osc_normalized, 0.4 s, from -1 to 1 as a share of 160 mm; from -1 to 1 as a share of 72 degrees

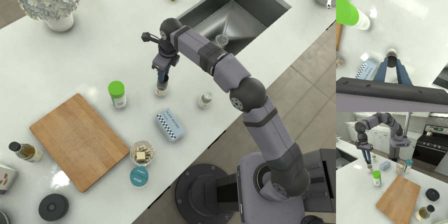R 437 -417 163, 0 0 -100, -49 -87 0, 28. Camera 499 86 1024, -9 -37 -93, -99 -2 11

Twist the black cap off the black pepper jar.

[-0.016, 0.014, -0.139, 0.014, 0.019, 0.000, 0.57]
